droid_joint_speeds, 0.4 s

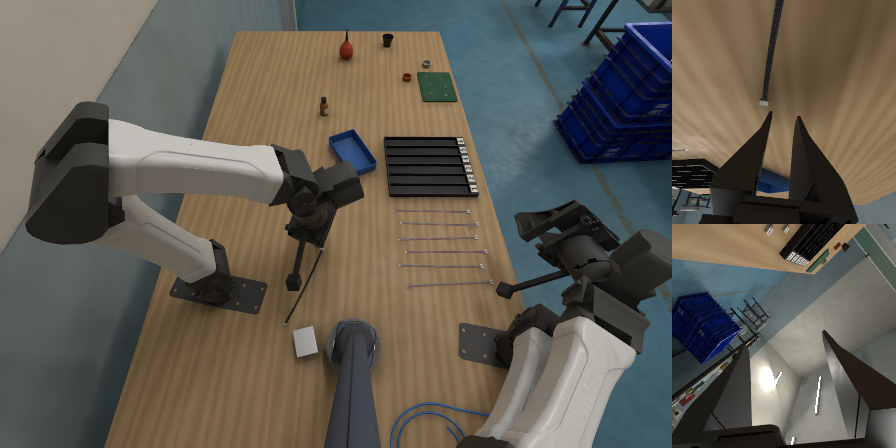R joints -31 -75 166 21 56 20, 275 -303 110, 94 9 -32, 10 85 51, 75. L joints 57 -13 134 48 106 47, 190 128 37, 33 1 -95, 15 99 6, 24. Camera -94 14 629, 50 10 -86, 20 -98 0

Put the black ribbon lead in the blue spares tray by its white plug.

[0.00, 0.00, 0.00, 0.00, 0.00, 0.00, 0.00, 0.04, 0.01, 0.00, -0.02, 0.04, 0.04, 0.68]
